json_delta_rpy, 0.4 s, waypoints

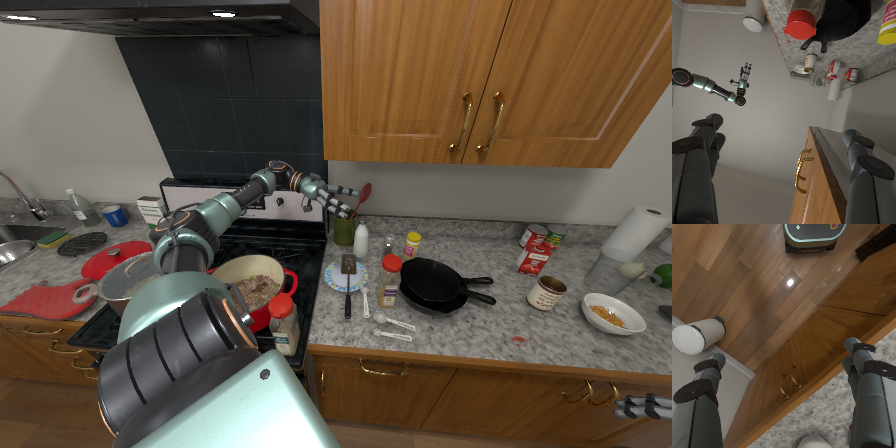R 657 -236 1081, 0 0 -100, 0 100 0, 126, tips 0 -75 146, 12 74 147, -12 74 147. L 523 502 1310, 53 -82 -24, 82 56 -14, 126, tips 0 75 145, 12 -74 147, -12 -74 147. Camera 112 71 1643, 53 63 -57, 77 -64 0

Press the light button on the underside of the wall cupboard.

{"right": {"position": {"x": -0.7, "y": -0.3, "z": -0.1}, "rotation": {"roll": 0.1, "pitch": -0.1, "yaw": 0.0}}, "left": {"position": {"x": 36.0, "y": 3.4, "z": -35.0}, "rotation": {"roll": -22.9, "pitch": 12.9, "yaw": 7.0}}}
